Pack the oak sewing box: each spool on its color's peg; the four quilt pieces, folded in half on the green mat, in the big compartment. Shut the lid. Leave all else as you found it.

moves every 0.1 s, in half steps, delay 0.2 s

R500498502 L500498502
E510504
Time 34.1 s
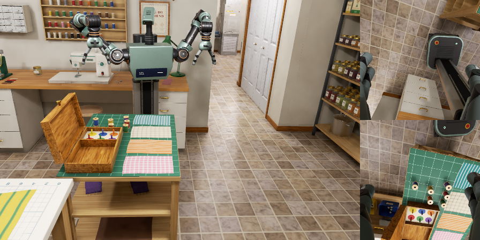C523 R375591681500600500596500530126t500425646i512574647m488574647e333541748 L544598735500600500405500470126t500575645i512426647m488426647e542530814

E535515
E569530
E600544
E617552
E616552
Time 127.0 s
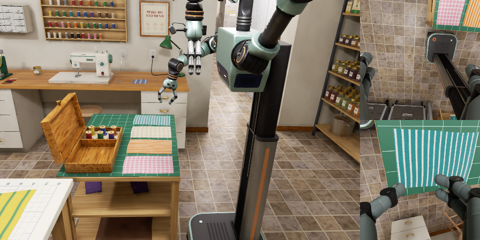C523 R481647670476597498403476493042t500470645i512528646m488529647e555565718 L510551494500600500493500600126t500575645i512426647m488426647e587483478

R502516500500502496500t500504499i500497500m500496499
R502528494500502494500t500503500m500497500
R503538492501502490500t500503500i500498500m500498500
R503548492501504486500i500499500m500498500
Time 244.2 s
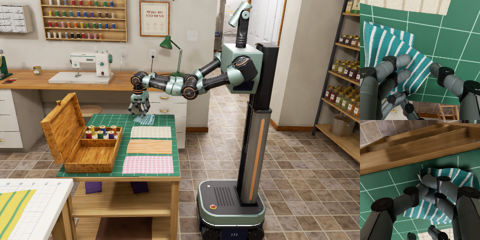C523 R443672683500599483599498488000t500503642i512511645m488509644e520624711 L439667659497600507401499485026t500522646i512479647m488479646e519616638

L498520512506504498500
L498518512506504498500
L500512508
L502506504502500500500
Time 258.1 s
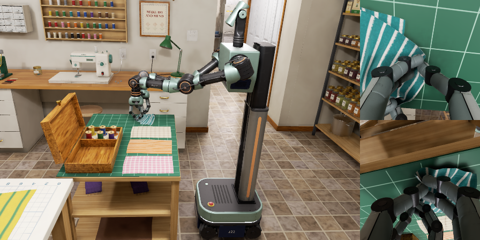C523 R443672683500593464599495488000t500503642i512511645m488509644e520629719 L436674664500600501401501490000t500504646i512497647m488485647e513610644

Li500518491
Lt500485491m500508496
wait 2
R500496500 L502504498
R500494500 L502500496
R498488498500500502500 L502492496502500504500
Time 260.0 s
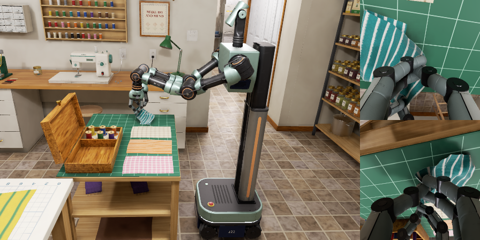C523 R439660682493593463599503488000t500503642i512511645m488509644e519627718 L436661662492600506401493486000t500498643i512501646m488495644e517619644

hold
L504498500
hold
hold
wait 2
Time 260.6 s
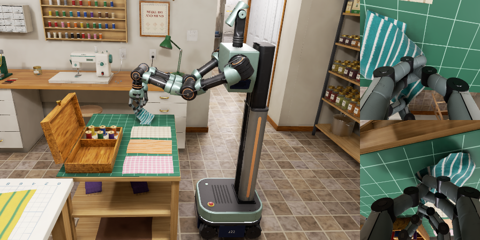C523 R438659682493593463599503488000t500503642i512511645m488509644e518627718 L436660662491599507401492486000t500498643i512501646m488495644e518619644

L502498500
L500498500
hold
L502498500
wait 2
R502494498498500502500 L502494500
R500488498 L502488498502500502500
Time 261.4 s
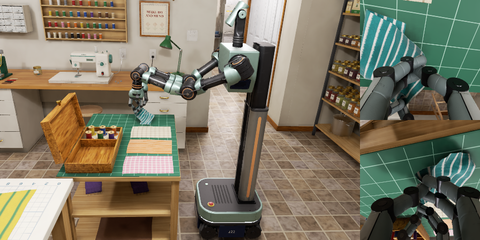C523 R438659682493593463599503488000t500503642i512511645m488509644e518627718 L435660662491599507401492486000t500498643i512501646m488495644e517619644

R496480498498500504500 L500480496504500504500
R492472498498500506500 L498474494504500506500
R490468496498500506500 L494466494504500506500
R488464496498500506500 L494462494504500506500
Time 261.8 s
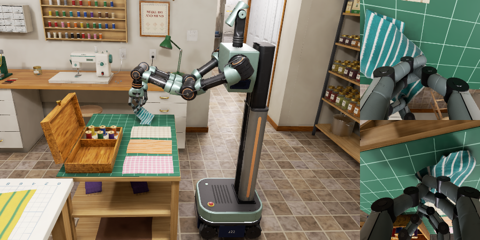C523 R437657682491592462599505488000t500503642i512511645m488509644e518626718 L435658661489599508401491485000t500498643i512501646m488495644e517619644

R486460495496498508500 L494460494504500506500
R486462497496498508500 L494460494504500508500
R486462497496500508500 L492458492506500508500
R488462496496500508500 L494460492506500506500t500495496i500505496m500502499
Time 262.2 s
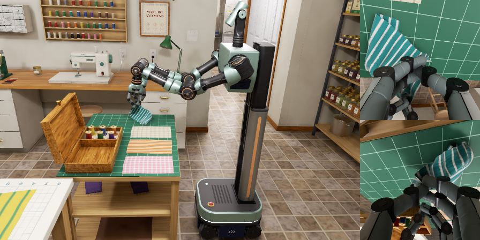C523 R434649681487590459599510489000t500503642i512511645m488509644e516624718 L433650660485598511402487485000t500498643i512501646m488495644e517618643

R488460496498500508500 L494460492504500506500
R488460496498500508500 L494460494504502508500t500492495i500507495m500504498
R488462496496500506500 L492460494506502508500t500488493i500511494m500508497
R486462495496500506500 L490460494506500508500t500495497i500505497m500502499
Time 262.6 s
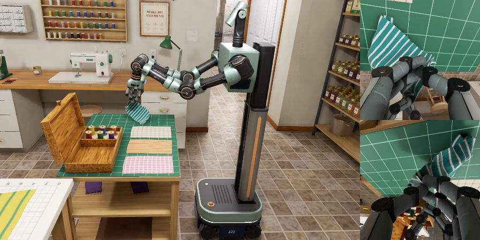C523 R431642680482589458598515489000t500503642i512511645m488509644e514621718 L431642659480597514403482485000t500499642i512499645m488494644e516617641

R484462495498500508500 L488462496504500508500t500502500i500500499m500497501
R486464495500500510500 L488464496502500508500t500505501i500498501m500494502
R486464497500500512500 L488462496500500510500i500498501
R486464497500500512500 L486462495500500512500t500504501i500498501
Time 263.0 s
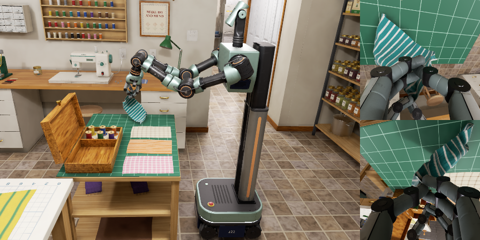C523 R427634679477587456597519488000t500503642i512511645m488509644e512617718 L428634658474595517404477485000t500500642i512499645m488493644e514615640

R484462497500500510500 L484464497500500512500
R484462495502500510500 L484464497500500510500t500504501i500497501
R484464497502500512500 L484464495500500510500m500501500
R484464495502500512500 L484464495500500510500
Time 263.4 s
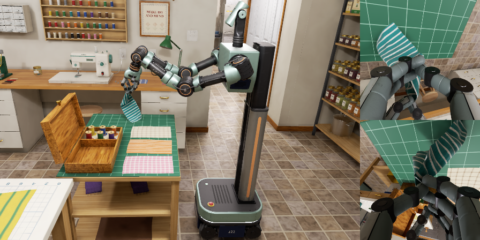C523 R423627678471585456596527488000t500503642i512511645m488509644e511613718 L424627657467593517406469485000t500501642i512499646m488489646e513612639

R484464497500500512500 L484464495500500512500
R484464497500500510500 L484464497500500512500t500504501i500496501
R486468497500500510500 L486470497500500510500
R488472498502500508500 L488472498500500508500t500504501
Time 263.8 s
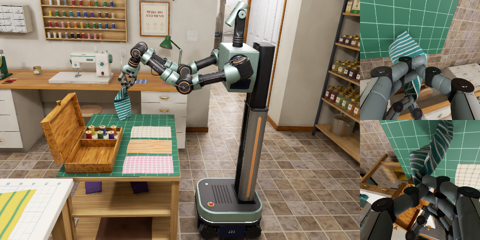C523 R419619677464582456593535489000t500503642i512511645m488509644e509609717 L420619656460590517409462485000t500502642i512499646m488490646e511609638

R492480498500500506500 L494480498500500506500i500495502
R498488500500500504500 L498486498t500504501
R500492500
R502494500 Lt500510503i500492503m500501501
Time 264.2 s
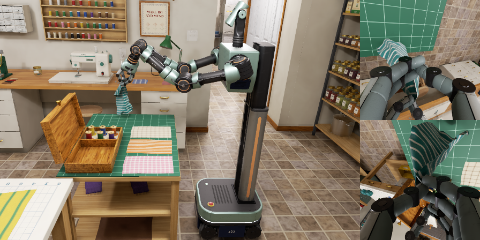C523 R416615677460581456591539489000t500503642i512511645m488509644e508606717 L417615655455588517411458485000t500503641i512499645m488490646e510606638

Lm500503501
L502498500t500506502i500497501
Lt500503501m500505500
Li500501500m500504500
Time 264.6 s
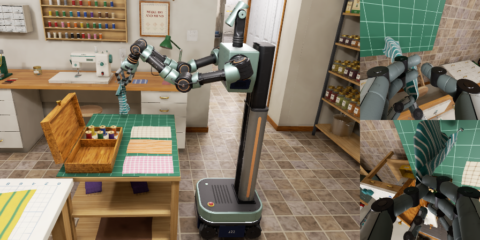C523 R416614677460580457591540489000t500503642i512511645m488509644e508606717 L417614655455588517411457485003t500511644i512492648m488491647e510606638

Lt500510501i500487500m500489500
Lt500517501i500479499m500480500
Lt500521501i500479499m500478500
Li500483499m500482500
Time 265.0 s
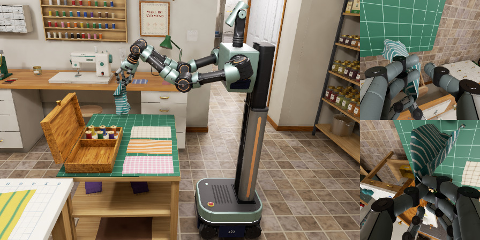C523 R416614677460580457591540489000t500503642i512511645m488509644e508606717 L417614655455588517411457485012t500517645i512487648m488489647e510606638

Lt500507500m500489500
Li500495500
hold
Li500501500
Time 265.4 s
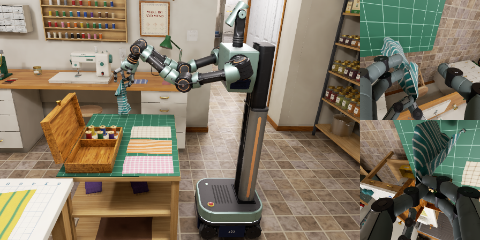C523 R416614677460580457591540489000t500503642i512511645m488509644e508606717 L417614655455588517411457485050t500535645i512467647m488469647e510606638

Li500501500
hold
hold
hold
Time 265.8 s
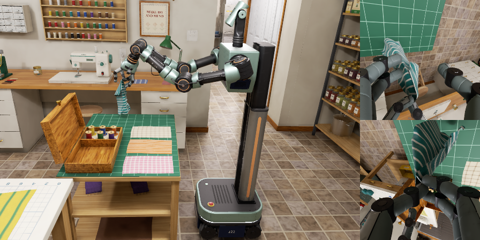C523 R416614677460580457591540489000t500503642i512511645m488509644e508606717 L417614655455588517411457485050t500534645i512467647m488467647e510606638

L504502500504500500500
L504508498506502500500
L502516494512502498500
L500524494518504497500
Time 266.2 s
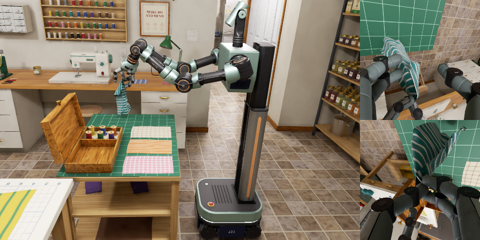C523 R416614677460580457591540489000t500503642i512511645m488509644e508606717 L417615655455588518411458484050t500534645i512467647m488467647e510606638

L500534492522506497500
L500538492524506497500
L502538490526506495500
L502536492526508495500
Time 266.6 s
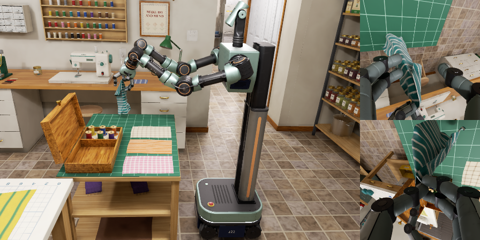C523 R416614677460580457591540489000t500503642i512511645m488509644e508606717 L416621654458585531409462482050t500534645i512467647m488467647e511609633

L500538492526508495500
L500540492526506497500
L500536492524506497500
L502530494520506497500
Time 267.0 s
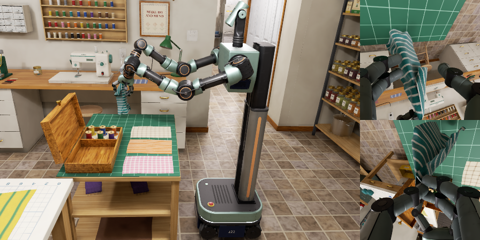C523 R416614677460580457591540489000t500503642i512511645m488509644e508606717 L416629653463579549407469480050t500534645i512467647m488467647e511613625

L502520496514504499500
L502512498510502498500
R504498502
hold
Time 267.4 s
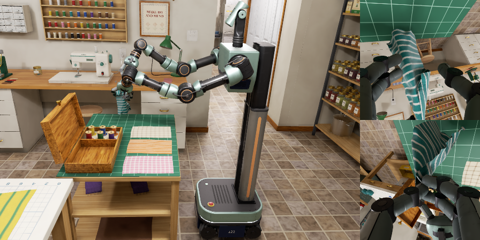C523 R416614677460581457591540489000t500503642i512511645m488509644e508606717 L416635652466572560406473479050t500534645i512467647m488467647e512615620

hold
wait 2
R506498500498502498500 L506498500
R508496500496504496500 L506498496
R514496501492506494500 L506498492
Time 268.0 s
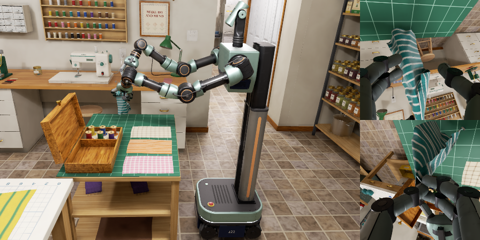C523 R416614677460581457591540489000t500503642i512511645m488509644e508606717 L416635652467572561406474479050t500534645i512467647m488467647e512615619

R518494501488508490500 L508498488
R524494501484510487500 L511498484498500500500
R526494499485510485500 L513498480
R528494499483510483500 L513498480498500498500
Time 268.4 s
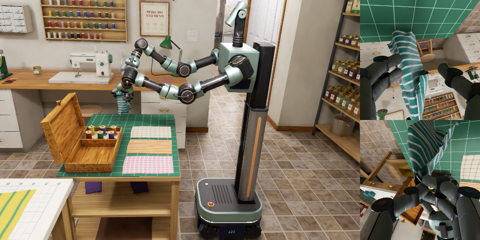C523 R418613676462580453593533482000t500503642i512511645m488509644e508607718 L417636650467572561406474479050t500534645i512467647m488467647e513616618

R526492497483510483500 L511500482
R526494499483512483500 L511500482
R526494499483512483500 L511500480500498500500
R526492499483510483500 L511498480498498500500
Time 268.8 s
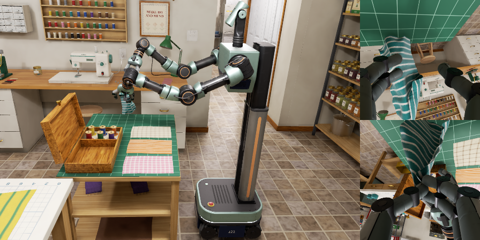C523 R424612676468578446594519471000t500503642i512511645m488508644e509610719 L419636646468573560405475480050t500534645i512467647m488467647e514617616

R526492499483510483500m500490496 L513498482498500498500
R526494499483512483500 L513498482
R526494499483512483500 L511500482
R526494499483510483500 L511500482
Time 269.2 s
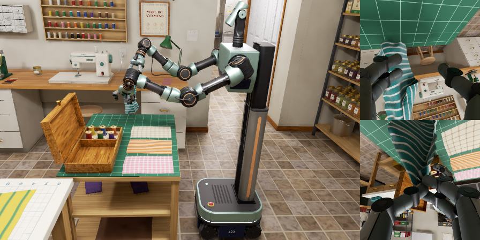C523 R429611675472574439592503462000t500503642i512511645m488508644e510613720 L421636641468574560405476479050t500534645i512467647m488467647e515619614

R526496499483510483500 L513500482498498498500
R526496499485512483500 L515498483
R528496499485512481500 L515498483
R526496497487512479500 L515498483
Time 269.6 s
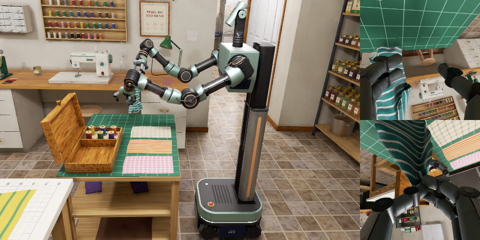C523 R434611674475570433588487455000t500503642i512511645m488508644e511617722 L422637637468574559405476479050t500534645i512467647m488467647e516620611

R526498497489510480500 L515498485
R524498497491510480500 L515500487498500498500
R526500499491512478500 L515500485
R526500497491512478500 L517498485
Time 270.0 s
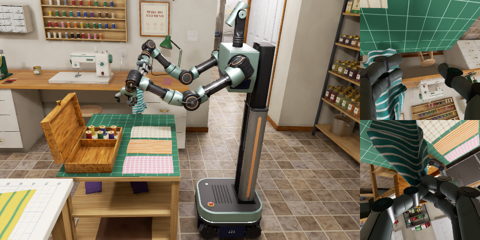C523 R439610674479566428581470449000t500503642i512511645m488508644e513621722 L425637634468575559405477479050t500534645i512467647m488467647e517622608

R526498497491510478500 L519498487
R526498497491510478500 L519498487
R524500499491512478500 L517500487498500498500
R524502499491512478500i500487495 L518500489
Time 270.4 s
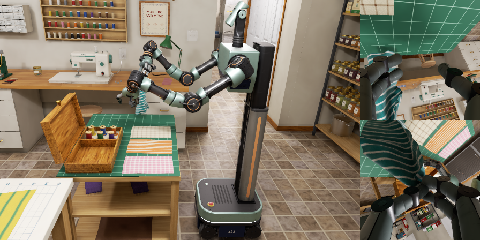C523 R444610673484565426570454445000t500503642i512511645m488508644e515623722 L428637630469575558405477479050t500534645i512467647m488467647e519624606

R526500497491510478500 L518500489
R526500497491510480500t500513492 L519498487
R526500497491512480500 L519498487498500498500
R526500497491512478500 L518498489
